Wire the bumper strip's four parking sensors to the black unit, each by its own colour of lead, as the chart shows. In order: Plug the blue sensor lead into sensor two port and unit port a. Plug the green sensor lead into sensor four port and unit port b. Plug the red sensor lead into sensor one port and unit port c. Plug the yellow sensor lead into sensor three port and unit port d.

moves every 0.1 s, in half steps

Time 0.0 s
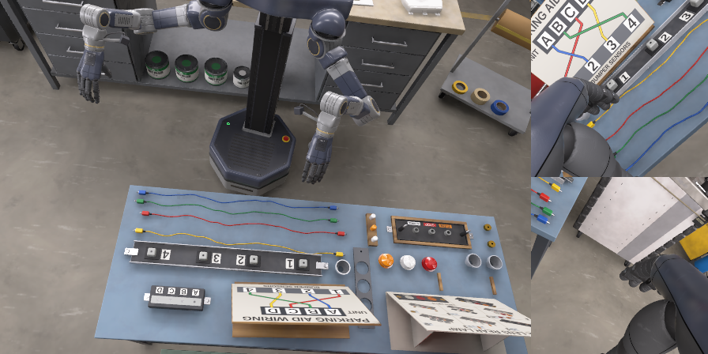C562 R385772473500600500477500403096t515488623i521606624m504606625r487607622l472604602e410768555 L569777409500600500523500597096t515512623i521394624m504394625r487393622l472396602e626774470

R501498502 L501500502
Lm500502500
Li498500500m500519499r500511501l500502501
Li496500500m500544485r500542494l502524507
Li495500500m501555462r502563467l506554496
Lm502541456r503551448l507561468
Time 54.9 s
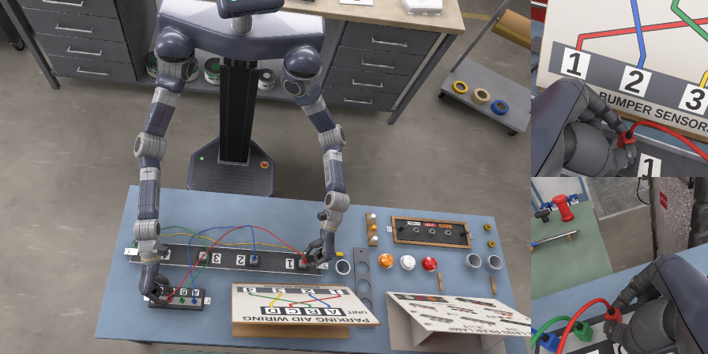C562 R457820302561568459443501418002t516535624i516560626m507545564r490543557l478541551e431786423 L573820336436569466451497587003t517467624i516442625m507455564r490457557l478459552e600799454

Rt501518494i503482493m500500499 Lt500483494i502516494
R501510504t502528488i505472487 L498508504t502474489i505526488
R501514504t503531485i506469484 L498512504t502470487i506530485
R499518506t503532485 L498514504t502470487
R499520506 L496518505i506531484
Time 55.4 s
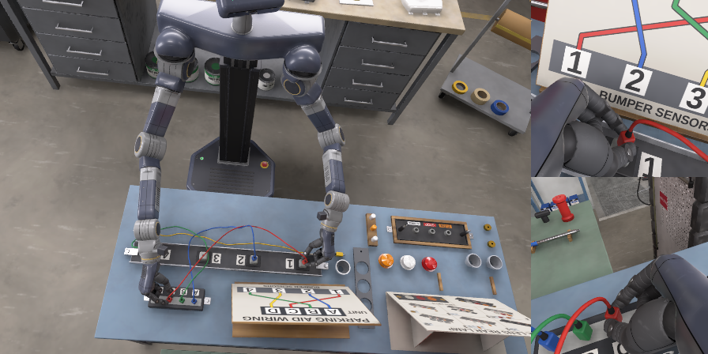C562 R457821302561568458443500418001t516536624i516559625m507545563r490543557l478541551e431787423 L573820336436568465451497587002t517465624i516442625m507456563r490457556l478459552e599800454

R502524506t503531486r500501499 L496520505
R502526506 L495524503
R502530506 L493528504
R502532506 L493528504
L492522503
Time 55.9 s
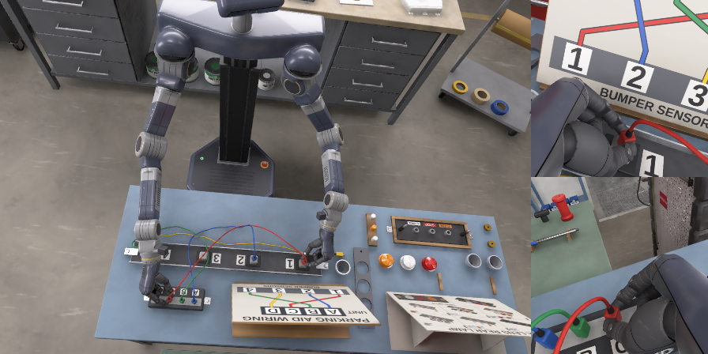C562 R457822302561567458443500418001t517536624i517559625m507545563r490543556l478541551e432787424 L573822337436568465450498587002t517465624i517442625m507456563r490457556l478459552e598801455

hold
hold
R501514504 L496512501
R501506502e493496497 L497504499
R500500500e492494495 L497498499
R500494500 L500492500
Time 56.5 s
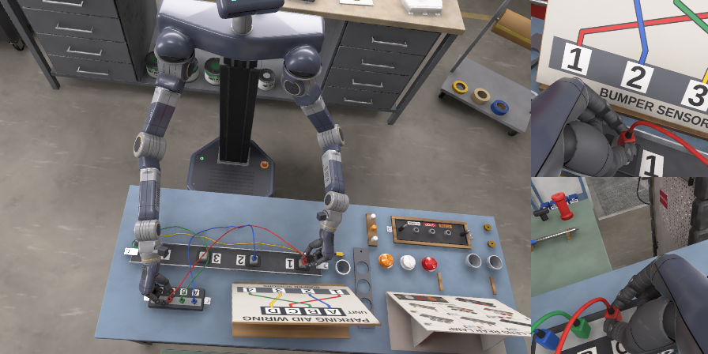C562 R457822302561568459443501418001t516536624i517559625m507545563r490543556l478541551e431787423 L573822336436569466451497587002t517466624i516442625m507456563r490457556l478459552e599801454

hold
Lt503473488i505528487m500499499l500499499
R499496503 Lt503471487i505529486
Lt504470486i506530484
Rt502524490i504476489 Lt502477490i504524489
R499498503t500508497i501491497 L501498502t501492497i501508497
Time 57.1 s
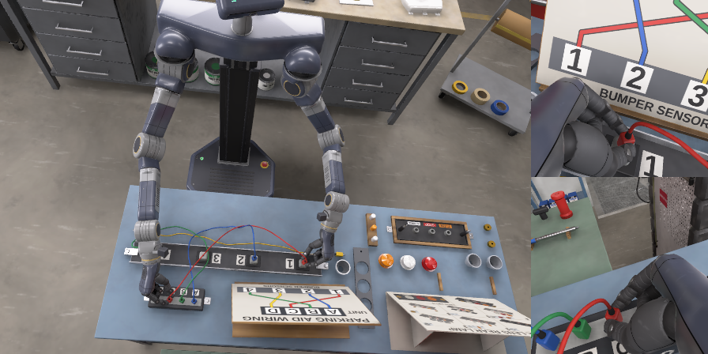C562 R457822302561568459443501418001t515535624i516559625m507545563r490543556l478541551e430786423 L573821336436569466451496587003t516466624i516442625m507455562r490457556l478458551e599800454

R499502503t500499500i500501500 L499500503t500501500i500499500
Rt500498500i500502500 L499500503t500502500i499498500
R498500504t500498500i500503500 L502498503t500503500i499497500
R489486512501500502500t500497500i500504500 L513486508501502497500t500503500i499496500
R477468520502498506500t500493500i499506500m500498503r500498503l500499501 L523468514502504492500t499505500i499494500m500499503r500502503l500500503
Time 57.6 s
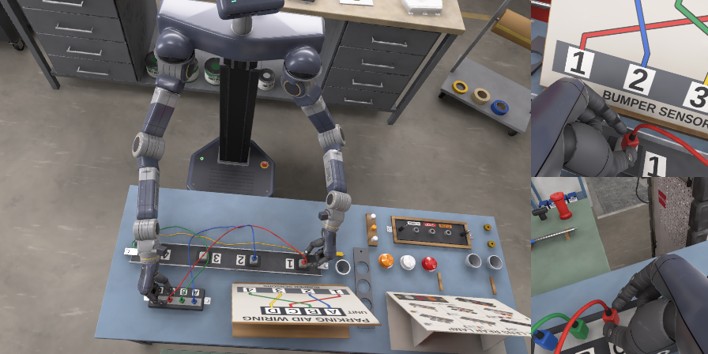C562 R455820303560569460443501418008t515531624i516563626m507545563r490543556l478541551e430787424 L575820337436570467451497587009t516470624i515438626m507455562r490457556l478458551e600800455

R470446527505496516500t500495500i499504500m500498505r500499503l501498505 L529454519503506483500t500503500m500501504r500503504l500501504e531472496
R469434532508494523500m500499508r500498507l500499504 L528450520505508475500t500502500m499502508r500502506l501503506e538464492
R472434530510492529500r500499504l500499503 L521454515506510470500m499501504l501501503e537460483
R478442529511490531500m500500504l500500502 L517460508507510467500m500501506
R482448531512490533500m500500502r500500502 L514464507508510464500m500500505r500500502l500500502
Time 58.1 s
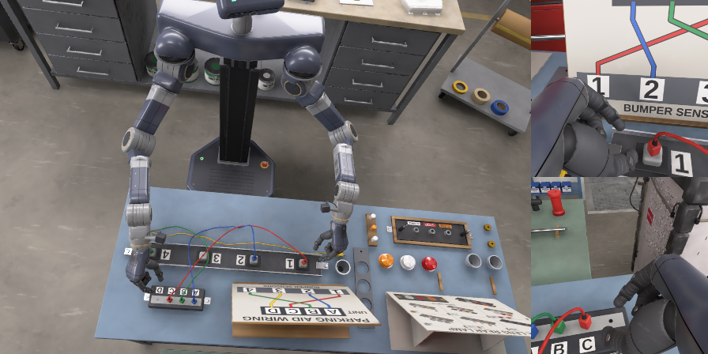C562 R447805311543585469450495414013t515527624i515567626m507543572r490541562l478540556e422783425 L583808341455586475459504591013t515473624i515433626m506457571r490460563l478459556e608791452

R481458536512492533500m500500502l501500502 L514464507508510464500m500501504r500500502
R479470545512492533500r500500502 L515464509507510467500m500500502r500500502
R479480552512490533500m499501502r500500502l500500502 L515466509507512467500r500500502l501500501
R479490556512490533500l500500502e473490510 L517472508507512467500r500500502
R477496560512490533500 L522480507507510467500l501501501
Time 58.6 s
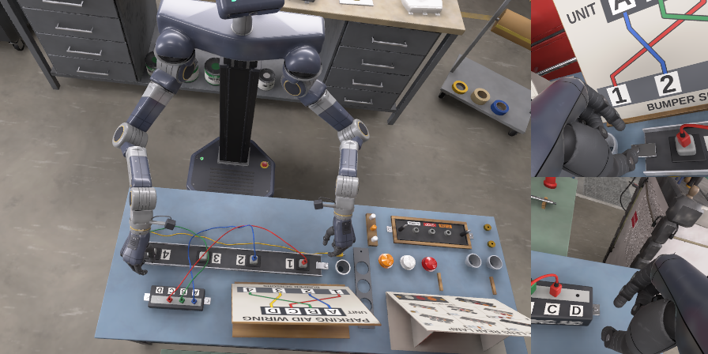C562 R441799325517597482459490409013t515527624i515567626m506544574r490541565l478539559e415780427 L589800343482597485470510595013t515473624i515433626m507457574r490460566l479460559e614781447

R477498560514490532500r500499501 L526488507507510467500e517462486
R480500561515492533500 L529494507507510467500
R480500561513492535500 L529500507507510467500
R478500562512490533500 L526508507506510465500
R478500562512490533500 L520518506506512465500
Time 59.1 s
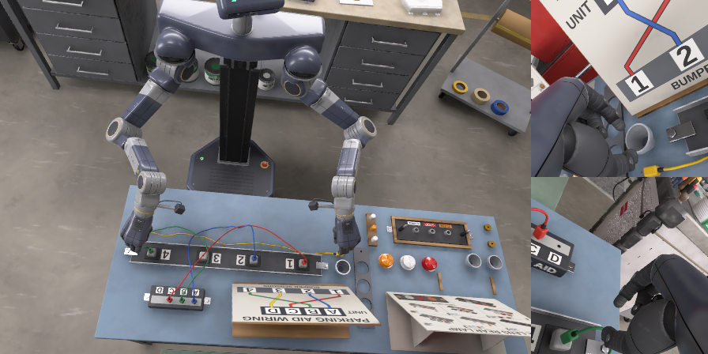C562 R434799341487599493470489405013t515527624i515567626m506544574r490540566l479539559e409780431 L597801344513599491483511598013t515473624i515433626m507457574r490460566l479461559e618773445

R480502561512490533500e478492514 L516524506507512467500
R479508556512492533500 L510530505507510467500
R481516551512492533500 L508536505506510465500e498492489
R486530545514492532500 L506540506507510467500
R489540538514492532500 L506540506507510467500
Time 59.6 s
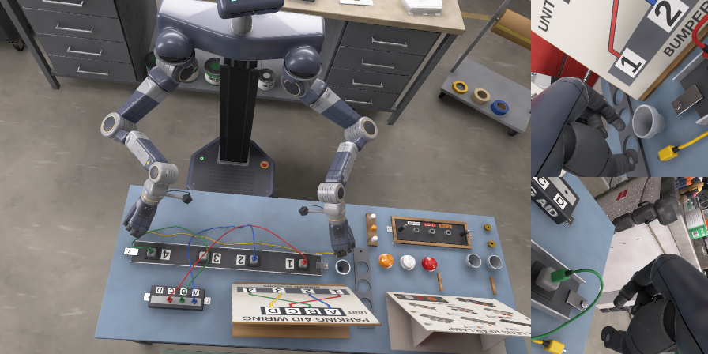C562 R428804355457590501481493402013t515527624i515567626m506544574r490540566l479539559e404780436 L601810345543590495497508600013t515473624i515433626m507457574r490460566l479461559e618771443

R491552530512492533500 L506542506507510467500
R492562524512490533500 L508540505507510467500
R494564520511492531500e504508502 L506538506507510467500
R495558518510492527500 L506534506505510471500
R497544514507494522500 L506526506505506478500
